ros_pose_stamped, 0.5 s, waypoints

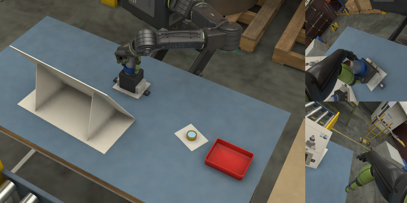R 581 -179 1192, 0 0 -100, 100 0 0, 96, tips 15 -12 123, 21 106 124, 4 106 125, -13 107 122, -28 104 102. L 393 240 976, 0 1 -100, 5 100 1, 51, tips 14 -13 124, 24 -80 125, 7 -78 125, -10 -41 57, -21 -40 52. Base. Camera 1202 1122 2069, -50 -46 -73, -70 71 2
right_pose: {position: {x: 0.5807, y: -0.1787, z: 1.1919}, orientation: {x: -0.707, y: -0.707, z: 0.001, w: 0.001}}
right_gripper: {position: 0.0960}
right_thumb: {thumb_x: 0.0149, thumb_y: -0.0120, thumb_z: 0.1231}
right_index: {index_x: 0.0211, index_y: 0.1056, index_z: 0.1242}
right_middle: {middle_x: 0.0039, middle_y: 0.1063, middle_z: 0.1253}
right_ring: {ring_x: -0.0125, ring_y: 0.1067, ring_z: 0.1216}
right_little: {little_x: -0.0282, little_y: 0.1043, little_z: 0.1022}
left_pose: {position: {x: 0.3933, y: 0.2404, z: 0.9762}, orientation: {x: 0.027, y: 1.000, z: 0.003, w: 0.002}}
left_gripper: {position: 0.0512}
left_thumb: {thumb_x: 0.0145, thumb_y: -0.0127, thumb_z: 0.1243}
left_index: {index_x: 0.0240, index_y: -0.0800, index_z: 0.1251}
left_middle: {middle_x: 0.0066, middle_y: -0.0780, middle_z: 0.1247}
left_ring: {ring_x: -0.0098, ring_y: -0.0407, ring_z: 0.0572}
left_little: {little_x: -0.0214, little_y: -0.0401, little_z: 0.0521}
base: {forward: 0.0000, left: 0.0000, turn_left: 0.000}

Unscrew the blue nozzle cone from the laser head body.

right_pose: {position: {x: 0.5810, y: -0.1791, z: 1.1918}, orientation: {x: -0.708, y: -0.707, z: 0.001, w: 0.001}}
left_pose: {position: {x: 0.3918, y: 0.2436, z: 0.9760}, orientation: {x: -0.437, y: 0.900, z: -0.002, w: 0.002}}
left_gripper: {position: 0.0354}
left_thumb: {thumb_x: 0.0179, thumb_y: -0.0283, thumb_z: 0.1223}
left_index: {index_x: 0.0231, index_y: -0.0720, index_z: 0.1242}
left_middle: {middle_x: 0.0065, middle_y: -0.0729, middle_z: 0.1237}
left_ring: {ring_x: -0.0107, ring_y: -0.0424, ring_z: 0.0557}
left_little: {little_x: -0.0211, little_y: -0.0402, little_z: 0.0520}
base: {forward: 0.0002, left: 0.0000, turn_left: 0.000}
